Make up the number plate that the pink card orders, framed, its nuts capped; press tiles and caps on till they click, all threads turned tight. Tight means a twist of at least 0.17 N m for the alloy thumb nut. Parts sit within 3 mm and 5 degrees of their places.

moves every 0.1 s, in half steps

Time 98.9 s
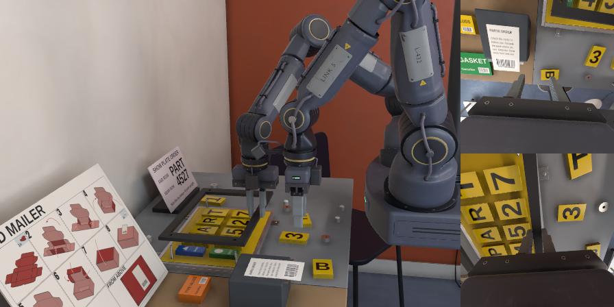C516 R510636571501600500597499475019e552525614 L531616518500600500524500597051e573494499

R497516486499492503500
R499508498499498503500
hold
hold
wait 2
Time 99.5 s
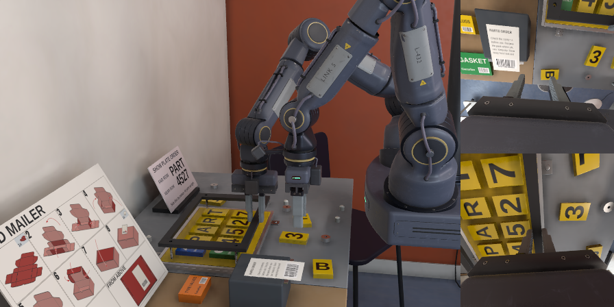C516 R510638570501600500597499477019e550527613 L531616518500600500524500597051e573494499

hold
R503496503
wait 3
R501500502
R501504502500500504500
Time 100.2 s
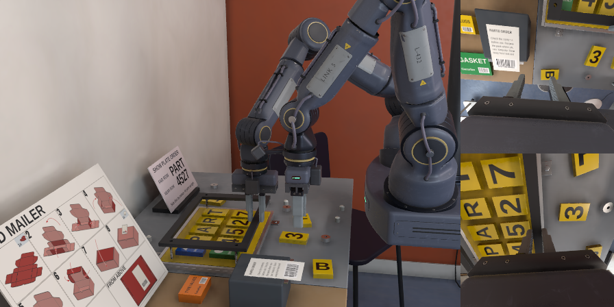C516 R510638570501600500597499477019e550527613 L531616518500600500524500597051e573494499

R501506502
R503504501501500502500
R501504502
R501504502
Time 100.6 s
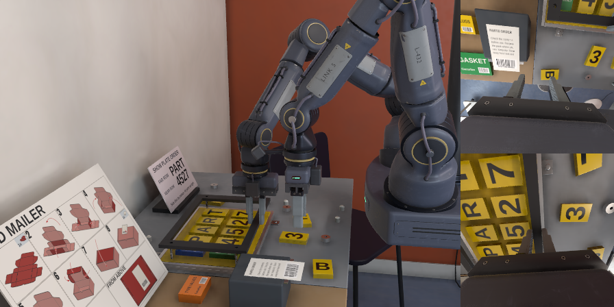C516 R510639570500600500597500477019e550528612 L531616518500600500524500597051e573494499

R503504501
R503504501
hold
hold
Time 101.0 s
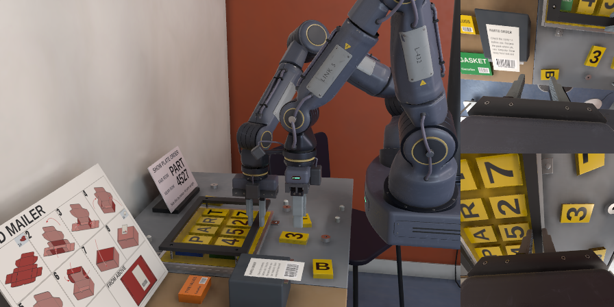C516 R510641570500600500597500477019e550529612 L531616518500600500524500597051e573494499

hold
R503504501
R503510501
R503514501
